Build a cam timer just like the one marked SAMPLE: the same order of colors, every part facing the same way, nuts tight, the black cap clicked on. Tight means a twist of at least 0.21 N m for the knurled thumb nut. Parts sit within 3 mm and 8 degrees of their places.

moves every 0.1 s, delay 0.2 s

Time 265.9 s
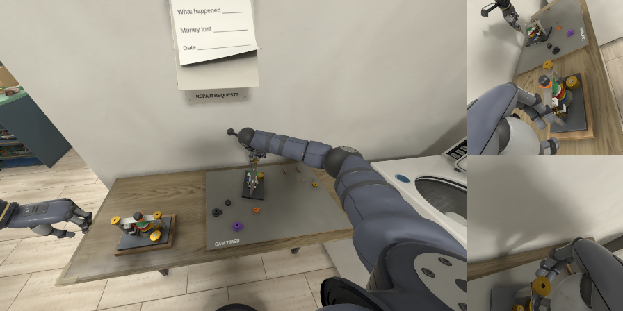C541 R525633401499600501573500568021t514529624i524564625m507566625r490542556l478542551e574577334 L383619307506600503415507448018t515470624i524437626m506437625r490460566l479461560e360564218

R499500499499513499500
hold
Rt504510498i499494499r499501499
Rt504507499i499496499m499496499
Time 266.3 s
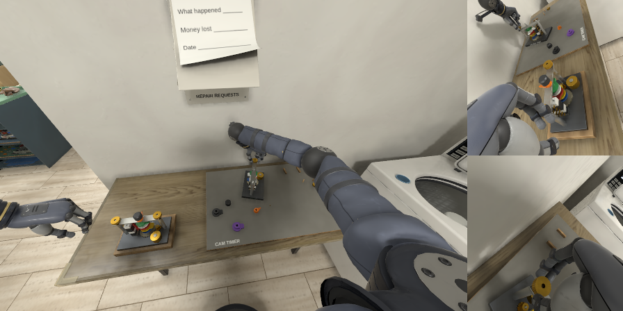C541 R525633401500600500594499534021t514529623i524564625m507566625r490542556l478542551e560579336 L383619307506600503415507448018t515470624i524437626m506437625r490460566l479461560e360564218

Ri499495499
Rt502507498
R499500499t501508498i499494498
Rt501509498i499493498m500495498
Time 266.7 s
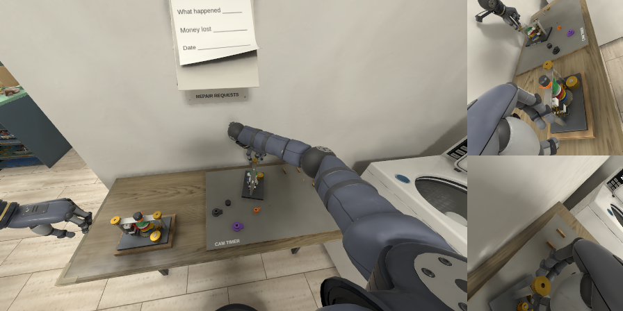C541 R525633401500600500594500534021t515529624i524565625m506566625r489543556l478542551e559579337 L383619307506600503415507448018t515470624i524437626m506437625r490460566l479461560e360564218

Rt502510498i499492498m500494498
Rt502511497
hold
Rt501506499i499495499m500496499
R499500499500498501500t500501500i500499500m500499500
R499500499500497501500t500498500i500501500m500501500
R500501499500496500500t500497500i500502500m500502500
R500501499500489500500t500496500i500503500m500503500e511496500
R500500500500471500500t500496500i500503500m500504500
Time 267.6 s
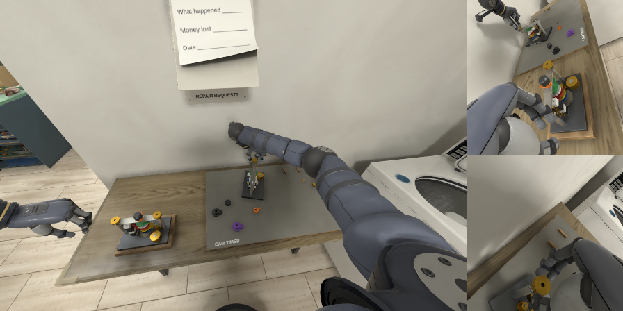C541 R525633401500600500593500536023t516529624i525567626m506567626r489543556l478542551e560579337 L383619307506600503415507448018t515470624i524437626m506437625r490460566l479461560e360564218

R501499500500456500500i499502499m500503499
R502500499500450500500
R502500499500449500500t500499500m501500500r500498504l501498504e546490485
R502499500500450501500t500498500r500499504l500499503
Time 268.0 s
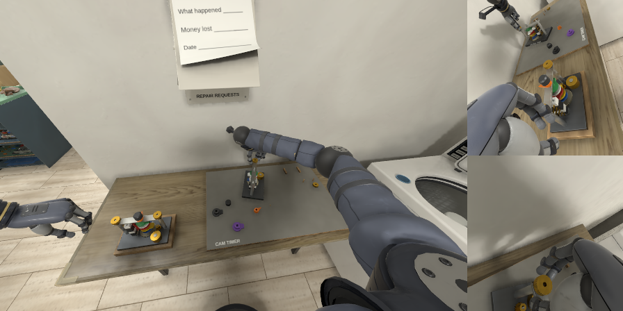C541 R525633401500600500571500570031t515525624i524570626m506571625r489543556l478542551e572577334 L383619307506600503415507448018t515470624i524437626m506437625r490460566l479461560e360564218

R501499500500450501500r500498507l501498505
R501500500500451501500l500500503
R501499500500454501500r500500503l500500503e520489490
R502499501500460501500r500500502l500500502
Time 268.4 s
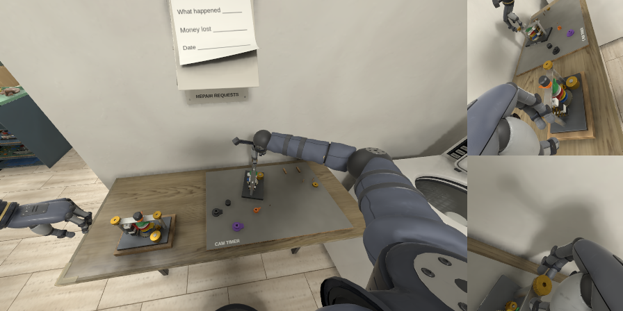C541 R525633400501600499502501600033t515523624i524571625m507571625r490541560l478540555e589574328 L383619307506600503415507448018t515470624i524437626m506437625r490460566l479461560e360564218

R502499502501465501500r500500502
R501499502501466501500l501500501
R501499502500467501500r500500501l501500501
R501499501500467500500
